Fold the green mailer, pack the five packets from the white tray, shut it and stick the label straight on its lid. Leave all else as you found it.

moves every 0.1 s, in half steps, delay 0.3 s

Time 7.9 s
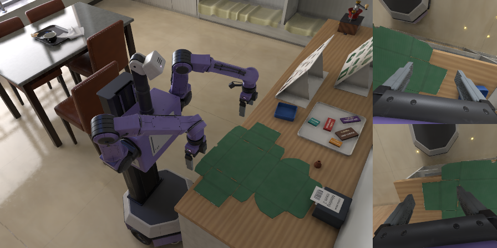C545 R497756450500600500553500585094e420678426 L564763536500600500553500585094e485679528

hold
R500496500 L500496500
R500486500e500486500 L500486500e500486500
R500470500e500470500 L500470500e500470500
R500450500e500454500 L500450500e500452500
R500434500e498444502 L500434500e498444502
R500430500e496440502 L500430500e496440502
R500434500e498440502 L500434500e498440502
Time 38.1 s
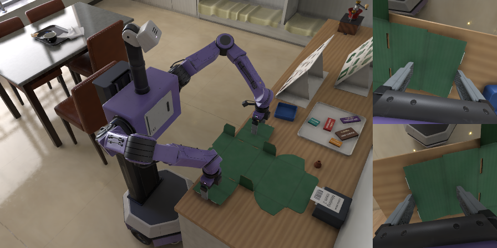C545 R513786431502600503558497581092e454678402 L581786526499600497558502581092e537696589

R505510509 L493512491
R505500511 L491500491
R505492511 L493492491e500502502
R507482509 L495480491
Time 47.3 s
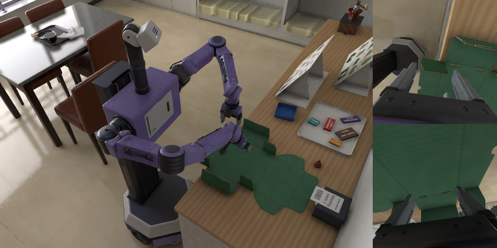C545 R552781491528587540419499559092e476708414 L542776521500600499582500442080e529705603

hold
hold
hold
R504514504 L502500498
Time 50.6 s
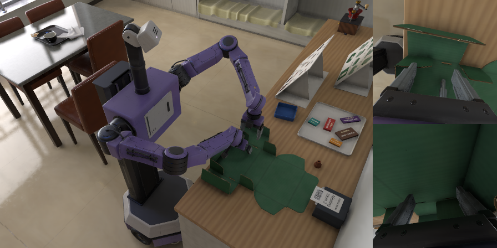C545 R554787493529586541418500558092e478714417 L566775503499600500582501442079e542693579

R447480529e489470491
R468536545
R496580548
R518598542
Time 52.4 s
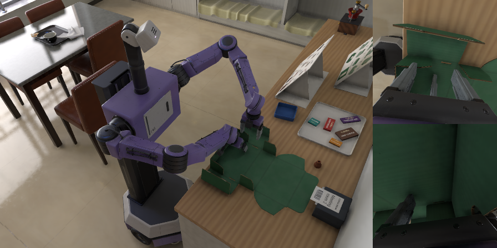C545 R549791498529587541418500558092e479714419 L566775503500600500581500442078e542693578

L562454460e510482455
L594472437e526494418
L612492422
L612524422
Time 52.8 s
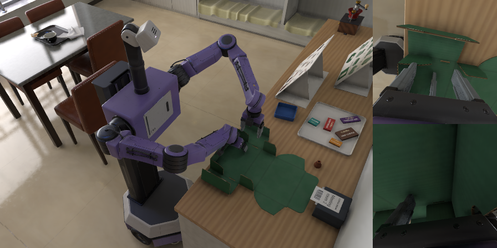C545 R549791498529587541418500558092e479714419 L567771502501600499582499442080e541692579

L597552433
L569578454
L541588474
L519570490
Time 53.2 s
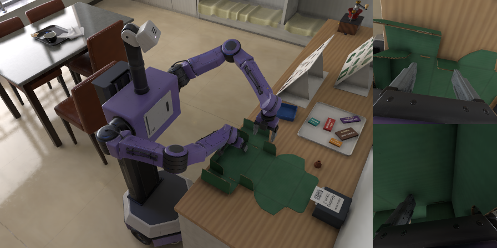C545 R549791498529587541418500558092e479714419 L582769491500600500582500442080e545691565

hold
L506520501
hold
hold
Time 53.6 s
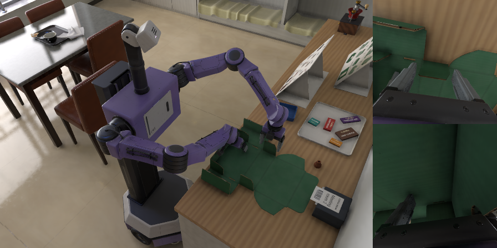C545 R549791498529587541418500558092e479714419 L588781487500600500582500442080e548697555

L504506500
hold
L502506504
L499508508502500502500
L497506510
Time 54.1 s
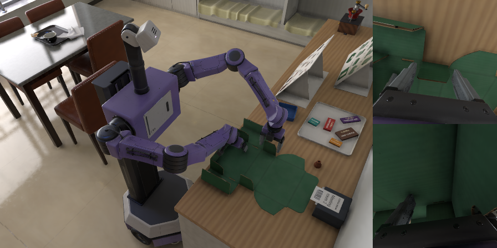C545 R549791498529587541418500558092e479714419 L588782487500600499582499442080e548698555

L495504510
L495498510e499500514
L493494509
L491488511
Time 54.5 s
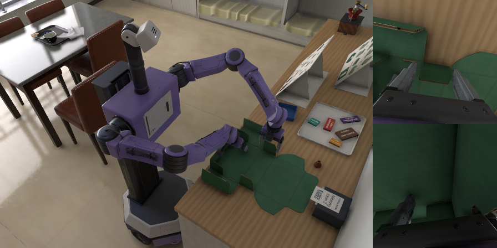C545 R549791498529587541418500558092e479714419 L588782488500600500582500442080e548698555

L487484513
L482480516
L478478520
L471476525
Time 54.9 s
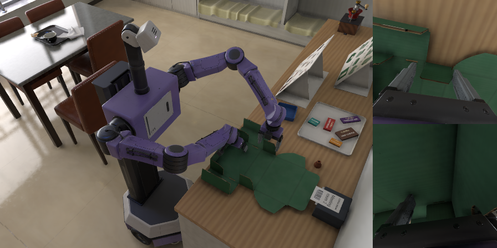C545 R549791498529587541418500558092e479714419 L586781489500600500582500442081e548697557

L463478531
L456480536
L452486538
L450494540e487496551
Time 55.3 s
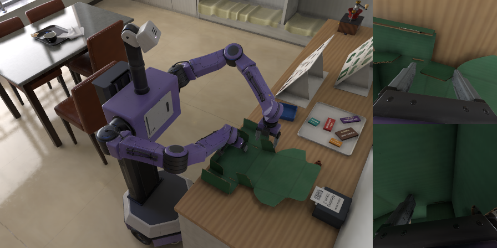C545 R549791498529587541418500558091e479714419 L583776491501600499582499442082e547695561

L450504540502500504497
L452512538
L454520536504500504492
L461526532
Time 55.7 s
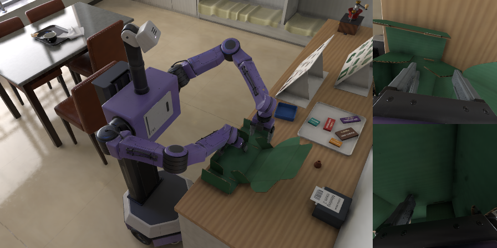C545 R549791498529587541418500558092e479714419 L576773496502600499582498442080e544692569

L467530527503500506496
L476532522
L484530517
L491532513
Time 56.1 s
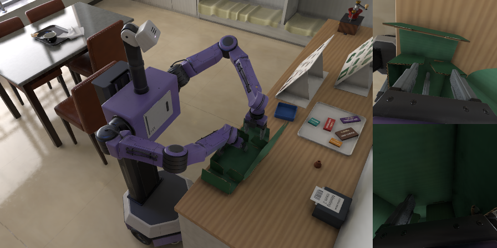C545 R549791498529587541418500557092e479714420 L569773501502600499582497443068e542692576

R506520503 L495532512
L499530510
hold
hold
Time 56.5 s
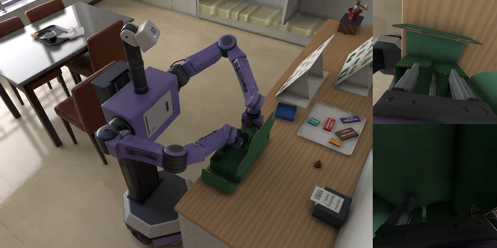C545 R549791498529587541418500557093e479714420 L566775503502600498582498443067e541693579

hold
R498498498
R491472493
R482438482
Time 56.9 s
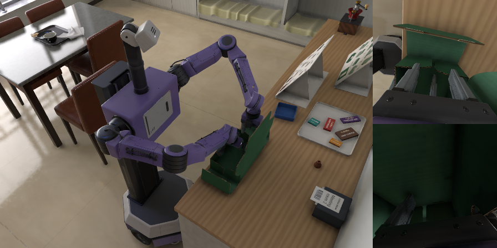C545 R549791498529587541418500558093e479714420 L566775503502600498582498443066e541693579

R477404472e470438451 L503528506504500502500
R470382457502502500500
R467378447502508504500 L502528504
R461400426505532514500
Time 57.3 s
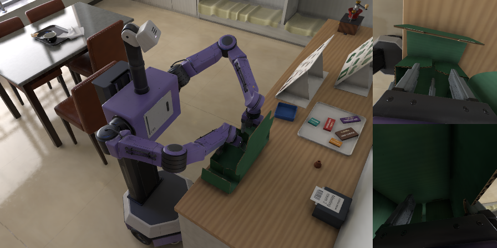C545 R547786497529587541418500558092e479711418 L566775504501600498582498442066e541693580

R456430408508556527500e435422440
R452462393513578535500e431428443
R451480385514588540500e429436447
R451488383514594542500e428438455
